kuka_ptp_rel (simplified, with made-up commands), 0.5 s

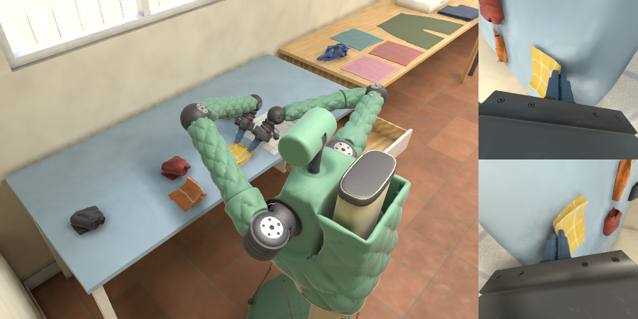R joints 106 85 -111 140 -78 43 -122, 520 -261 824, 23 66 -71, 9 71 69, 2. L joints 110 -17 -114 79 116 -110 -98, 611 -272 824, -5 69 -72, -10 -72 -69, 3. Torso joints 460. Base. Camera -353 895 2031, 48 -58 -66, -78 -63 -1

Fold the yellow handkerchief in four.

R: PTP_REL {A1 0.41, A2 -0.07, A3 0.72, A4 0.42, A5 0.26, A6 0.51, A7 0.91}
R: GRIP(20.4)
L: PTP_REL {A1 0.26, A2 0.02, A3 0.45, A4 -0.36, A5 0.10, A6 -0.71, A7 -0.26}
L: GRIP(20.0)
